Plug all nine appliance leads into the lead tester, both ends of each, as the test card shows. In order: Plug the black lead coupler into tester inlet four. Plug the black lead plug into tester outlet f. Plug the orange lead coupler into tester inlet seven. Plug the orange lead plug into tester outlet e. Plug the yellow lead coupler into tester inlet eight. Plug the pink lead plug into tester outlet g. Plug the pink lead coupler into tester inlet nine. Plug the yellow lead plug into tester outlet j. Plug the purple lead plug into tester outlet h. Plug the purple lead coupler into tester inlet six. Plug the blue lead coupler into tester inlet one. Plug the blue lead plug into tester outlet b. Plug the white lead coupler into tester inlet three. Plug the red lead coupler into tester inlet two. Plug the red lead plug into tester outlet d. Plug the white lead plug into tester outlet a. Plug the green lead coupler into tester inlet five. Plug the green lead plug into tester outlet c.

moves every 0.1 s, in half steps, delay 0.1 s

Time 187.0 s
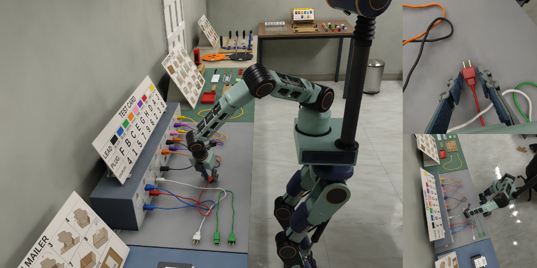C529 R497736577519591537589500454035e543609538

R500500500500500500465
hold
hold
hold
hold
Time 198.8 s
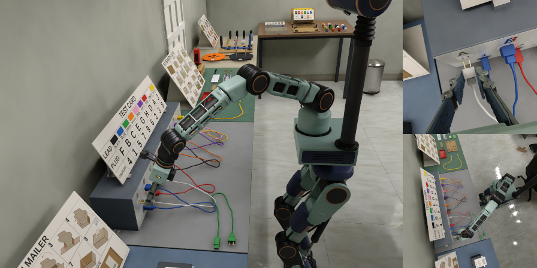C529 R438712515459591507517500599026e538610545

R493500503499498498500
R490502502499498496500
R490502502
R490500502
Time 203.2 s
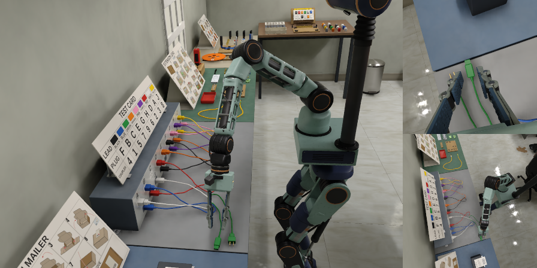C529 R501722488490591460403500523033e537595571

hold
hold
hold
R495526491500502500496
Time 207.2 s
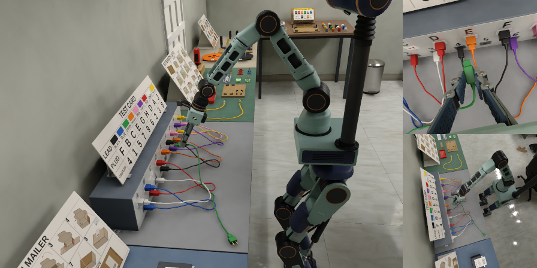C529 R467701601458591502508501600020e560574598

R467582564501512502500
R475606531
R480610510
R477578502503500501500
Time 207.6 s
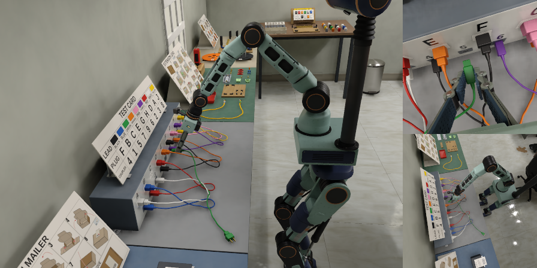C529 R461720614459591506517501599020e547585603

R472542500
R477514500
R485504499
R493500498
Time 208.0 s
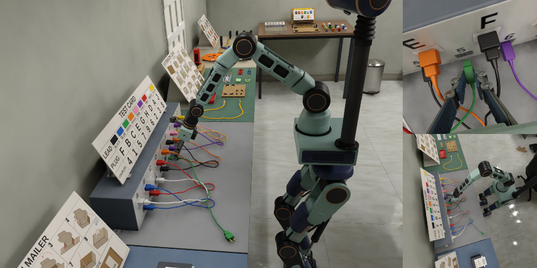C529 R456728614459591507517500599020e539595603

hold
hold
R496500501
R492500501
R490502502499500498500
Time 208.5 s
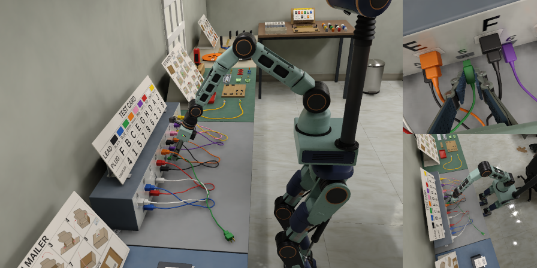C529 R455728614458591507517500599020e538595603

R490500502
R490500502
R488500502
R488502502
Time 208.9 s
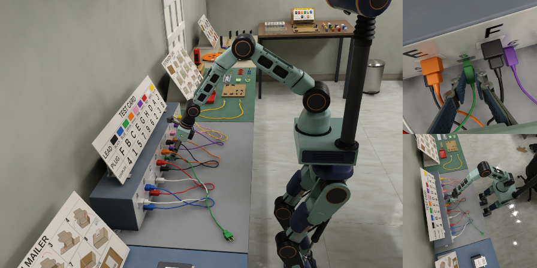C529 R453728614459591506517501599020e537596604

R488500502
R488500502
R484500502
R484500502
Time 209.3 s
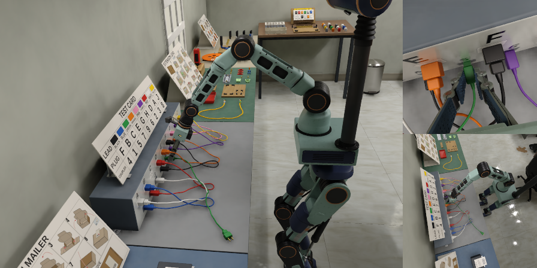C529 R451728615460591506517501599020e537598604

R482500503
R478500504
R476500505
hold
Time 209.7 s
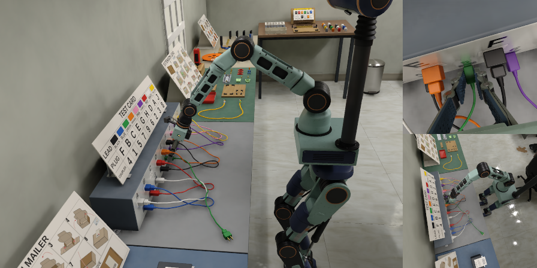C529 R450728615461592506517501599020e536599605

R490500502
R494500502
R498500501
hold
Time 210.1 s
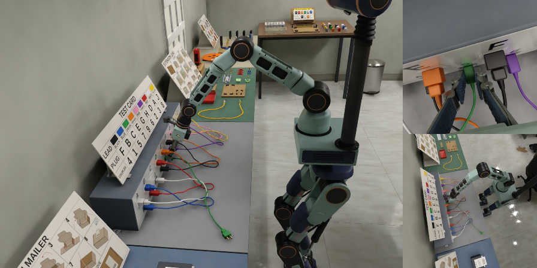C529 R449728615460591506517501599020e536599605

hold
R498500501501500502510
R498500501501500502507
hold
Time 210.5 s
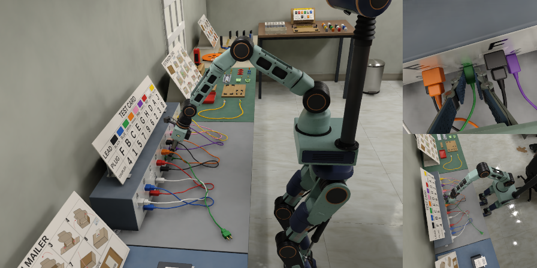C529 R449728615459591506517501599023e536599604

hold
R502494499
R509470496
R522442491500498500500
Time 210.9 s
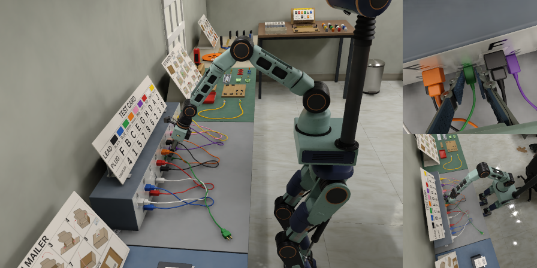C529 R449728615459591507517501599027e536598604

R539416474500492500500
R550408453500482500500
R555424425499466498500
R556450401499450498500e560458533
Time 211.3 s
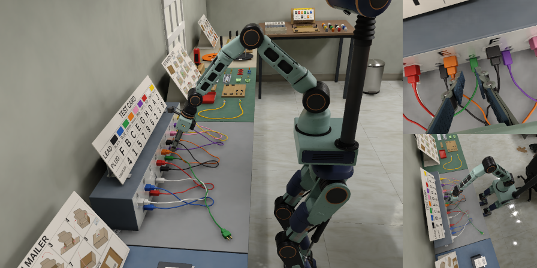C529 R457712610458591504511501599027e548584603

R554476389499438498500
R550492380499432498500
R549500376499432498500
R549502376499432498500
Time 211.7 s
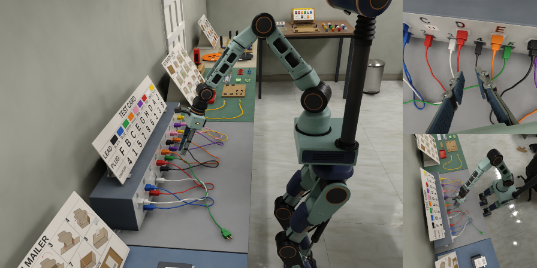C529 R469704586461591486468500595027e557578609

R549502376499432498500
R549504376497432499500
R551504376497430499500
R550502378497430499500
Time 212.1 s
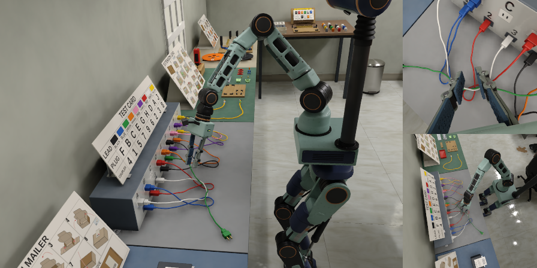C529 R480704559473591469425500567027e555582614

R551500376498432501500
R549502376498432501500
R550502378499434498500
R549504383499434498500
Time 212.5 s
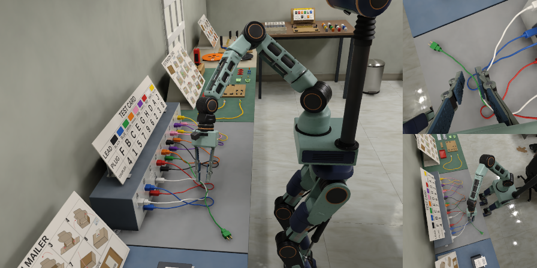C529 R491705532492591459402500519027e546590614

R551510382499434498500e436566452
R548524385500438500500
R538554404498450501500
R530576428498464501500
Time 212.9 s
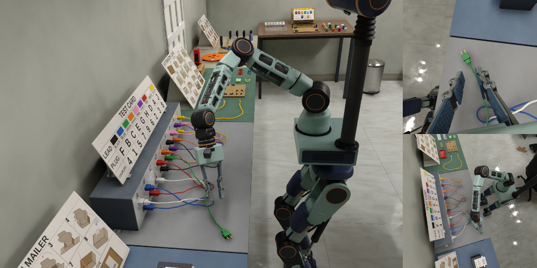C529 R502707506514591461405501470027e532604602

R517576461498480501500
R504558488
R499530503
R499508503
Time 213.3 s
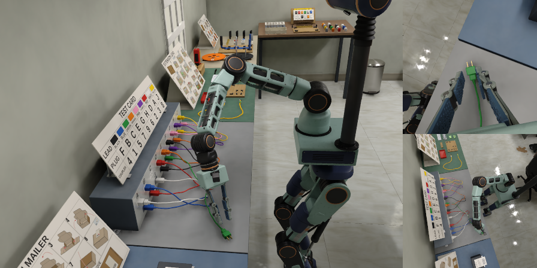C529 R507723496521591463412501453027e525617592

R501500502500500500500
hold
hold
R502524493500502500508
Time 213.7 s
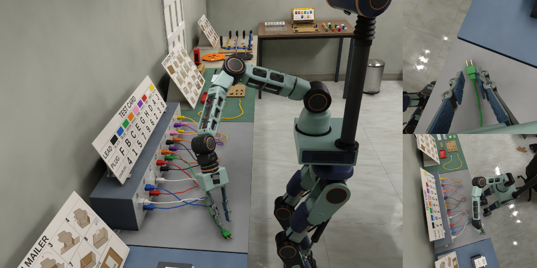C529 R507724496521591463412501453027e524617592

R504548488
R504558488498500501500
R502550493499500503500
R501530497
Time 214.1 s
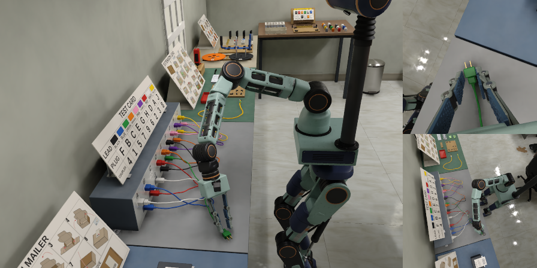C529 R507732494521590462411501453027e523622589

hold
hold
R501500502
hold
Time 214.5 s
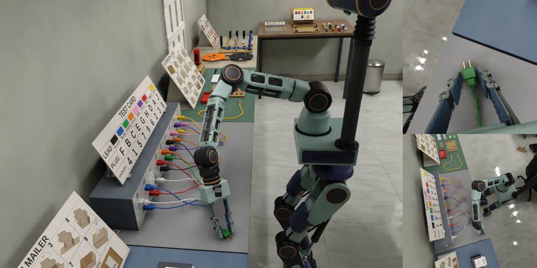C529 R508736494520591462411500454035e522624588

hold
hold
R500500500500500500465
hold
hold
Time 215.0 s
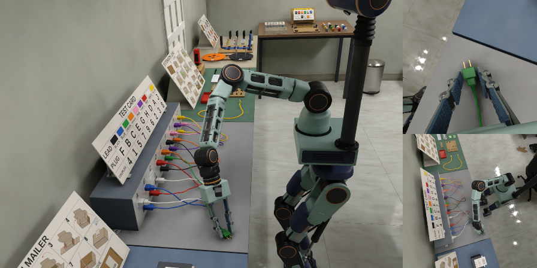C529 R508736494520591462411500454030e522624588

hold
hold
hold
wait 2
R496472506
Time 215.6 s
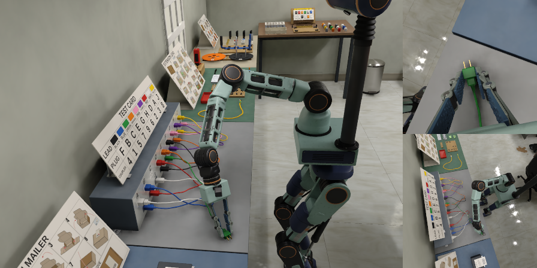C529 R508736494520591462411500454026e522624588

R492440512500504500500
R481416522500524500500e524438534
R472410532500546500500
R461422543499558498500
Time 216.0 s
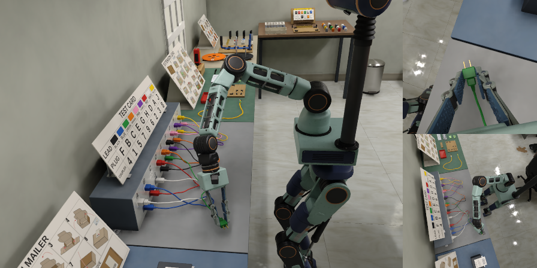C529 R504722497514591460406500466026e525615593

R452440548499566498500
R444458556499568498500
R443470558500568500500
R440472562500570500500
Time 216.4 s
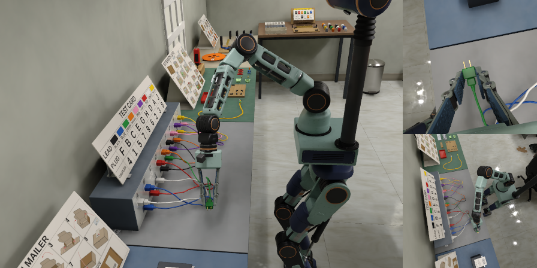C529 R493710509494591458401501516026e536597598

R442474561500568500500
R443480563500568500500
R442484567501568502500
R446490572503570501500
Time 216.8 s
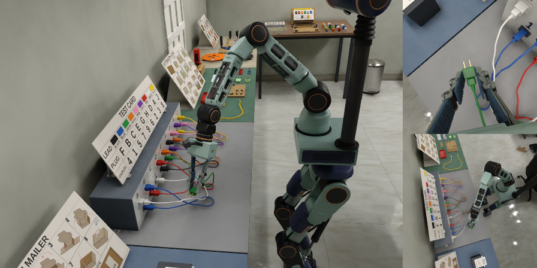C529 R480705523474591466423501564026e546584592

R451496574502570499500
R455502577500570500500
R460510580501568502500
R457512579503568501500
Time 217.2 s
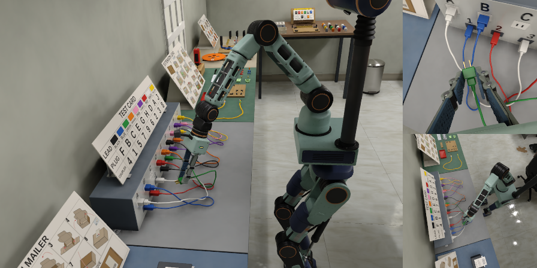C529 R470705540461591484466502594026e552578580

R452516576502568499500
R432524569502556499500
R416530556503540501500
R427526534501522502500
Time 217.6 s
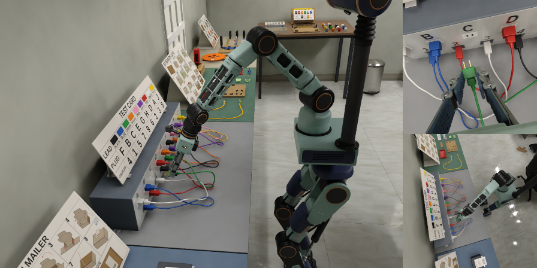C529 R456709556459591504511501599026e549583567

R450516515501506502500
R470506505
R485504501
R494502500
